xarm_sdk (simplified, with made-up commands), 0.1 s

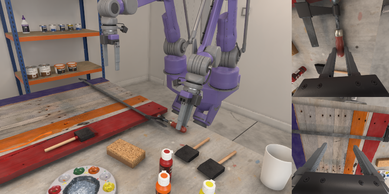R 489 -75 192, 0 0 -100, 0 100 0, 80. L 422 292 21, 28 0 -96, -96 0 -28, 24. Camera 978 706 434, -61 -68 -40, -75 66 2
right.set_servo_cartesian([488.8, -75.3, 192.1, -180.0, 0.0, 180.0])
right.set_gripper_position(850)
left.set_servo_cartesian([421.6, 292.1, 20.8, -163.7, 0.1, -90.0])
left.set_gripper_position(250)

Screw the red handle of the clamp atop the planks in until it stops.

right.set_servo_cartesian([488.4, -75.4, 192.3, -180.0, 0.0, 180.0])
left.set_servo_cartesian([420.9, 292.8, 25.4, -163.2, 0.1, -90.0])
left.set_gripper_position(655)
